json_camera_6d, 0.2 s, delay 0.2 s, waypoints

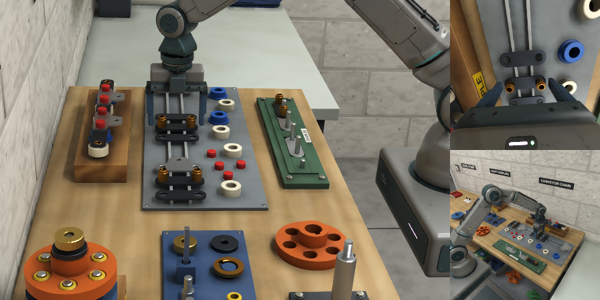R -105 -67 1627, -4 89 45, 100 0 9, 98. Base. Camera 698, 5 -89 -44
{"arm": {"position": [-0.105, -0.067, 1.627], "rotation": [-0.084, -0.450, 0.889, 0.996, -0.002, 0.093], "gripper": 0.098}, "base": [0.000, 0.000, 0.000]}

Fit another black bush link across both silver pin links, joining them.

{"arm": {"position": [-0.105, -0.067, 1.627], "rotation": [-0.085, -0.450, 0.889, 0.996, -0.002, 0.094], "gripper": 0.058}, "base": [0.000, 0.000, 0.000]}
